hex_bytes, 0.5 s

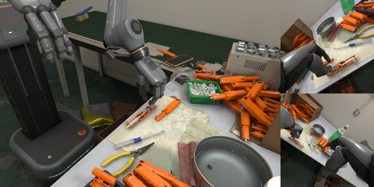R -201 156 403, 0 100 0, 82 0 -58, 96, tips 17 -13 122, 29 106 124, 6 107 125, -18 107 121. L 37 375 503, -3 100 3, -81 -4 58, 2, tips 17 -32 122, 25 -58 123, 6 -44 74, -13 -40 66. Camera 1192, 1 57 82, 100 -2 0

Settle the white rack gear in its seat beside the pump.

80080080080080080000080080080080080080080080080080080080086B84D80C7CA7FF5C5E567F98488188077AB81680080C80E800800800
